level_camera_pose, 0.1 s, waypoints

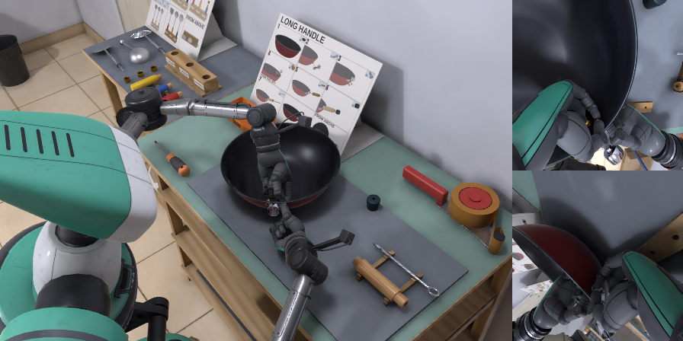R -9 868 806, -39 -28 88, 11 93 34, 0, tips 19 36 107, 20 55 108, 6 45 63, -10 43 56, -22 42 51. L -7 868 806, -3 38 -92, -27 -89 -36, 0, tips 19 -36 106, 19 -54 108, 7 -45 62, -10 -43 55, -22 -42 50. Base. Camera 952, -5 68 73, 100 8 0
R498717452461472588511593534000t500500500i500500500m500500500r500500500l500500500 L498717452497538408473411464000t500500500i500500500m500500500r500500500l500500500 B500500500

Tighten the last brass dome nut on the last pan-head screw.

R497717452461472588511593534000t501507496i501491494m500499502 L498717452497538408456417467000t501483489i504516488r500500499l501501501
